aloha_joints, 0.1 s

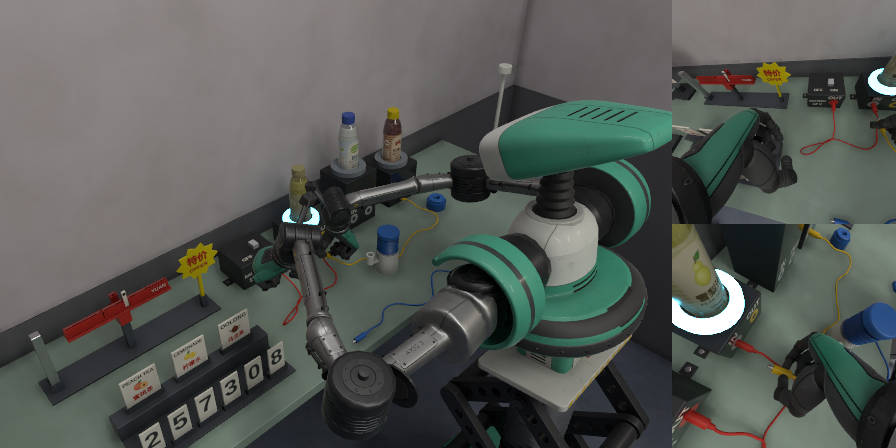R joints 88 -7 -87 59 -118 96 -18, 559 108 53, 25 38 -89, 2 -92 -39, 1, tips 17 34 106, 19 56 108, 7 45 63, -10 42 56, -22 42 51. L joints 88 97 -71 128 80 -66 72, 443 328 192, 6 -41 -91, -87 -47 16, 14, tips 17 -26 106, 17 -68 108, 7 -44 74, -10 -40 66, -22 -40 59. Torso joints 231. Base. Camera -324 891 1012, 59 -55 -58, -69 -73 -1
[1.543, 1.702, -1.239, 2.242, 1.399, -1.154, 1.256, 0.15, 0.017, -0.026, 0.106, 0.017, -0.068, 0.108, 0.007, -0.044, 0.074, -0.010, -0.040, 0.066, -0.022, -0.040, 0.059, 1.537, -0.123, -1.527, 1.026, -2.056, 1.676, -0.320, 0.01, 0.017, 0.034, 0.106, 0.019, 0.056, 0.108, 0.007, 0.045, 0.063, -0.010, 0.042, 0.056, -0.022, 0.042, 0.051, 0.231, 0.000, 0.000, 0.000]

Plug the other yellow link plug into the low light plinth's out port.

[1.542, 1.702, -1.241, 2.242, 1.397, -1.152, 1.257, 0.15, 0.017, -0.026, 0.106, 0.017, -0.068, 0.107, 0.007, -0.044, 0.074, -0.010, -0.041, 0.066, -0.021, -0.040, 0.058, 1.529, -0.113, -1.518, 1.025, -2.023, 1.612, -0.279, 0.00, 0.019, 0.041, 0.102, 0.020, 0.049, 0.103, 0.007, 0.045, 0.063, -0.010, 0.042, 0.056, -0.022, 0.042, 0.051, 0.232, 0.000, 0.000, 0.000]
